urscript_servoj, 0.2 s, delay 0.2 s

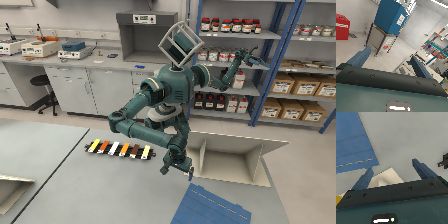R joints 94 65 -91 90 -81 91 93, 470 -368 83, -4 13 -99, -93 -37 -1, 109. L joints 9 58 61 121 -90 79 14, 367 453 394, 96 -27 -7, -24 -93 27, 110. Torso joints 353. Base. Camera 799 -716 751, -63 53 -57, 63 77 2
servoj([1.6349, 1.1338, -1.5926, 1.5657, -1.4103, 1.5955, 1.6239]) # right
rq_move(3) # right
servoj([0.1594, 1.0050, 1.0664, 2.1127, -1.5621, 1.3738, 0.2386]) # left
rq_move(0) # left
set_torso([0.353])
set_base([0.000, 0.000, 0.0000])

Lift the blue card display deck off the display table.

servoj([1.6101, 0.8887, -1.5840, 1.3483, -1.4160, 1.5785, 1.6585]) # right
rq_move(138) # right
set_base([0.000, 0.000, 0.0003])
